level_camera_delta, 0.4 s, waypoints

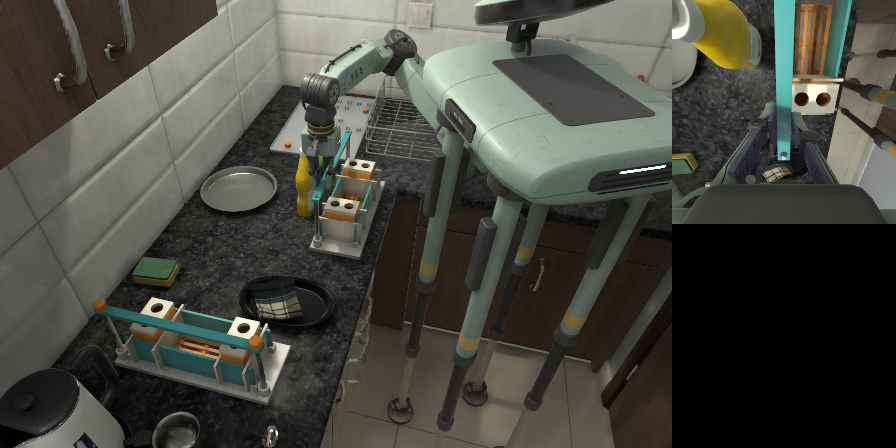R -35 721 1002, 0 100 1, 96 0 -26, 17. Base. Camera 907, 0 65 76, 100 0 0

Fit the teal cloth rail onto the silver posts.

R500504500500500500492 B500500500
